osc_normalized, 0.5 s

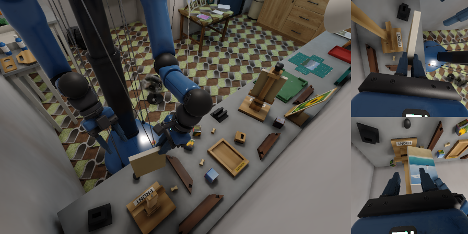R 474 -140 1106, 56 16 -82, -28 96 -1, 52. L 564 -14 1099, -12 -46 -88, -99 15 6, 15. Base. Camera 821 -141 1639, -51 35 -79, 53 85 3

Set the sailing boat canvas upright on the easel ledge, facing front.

[0.000, 0.000, 0.000, 0.000, 0.000, 0.000, -0.10, 0.233, -0.185, 0.112, 0.007, 0.062, 0.212, 0.82, 0.000, 0.000, 0.000]
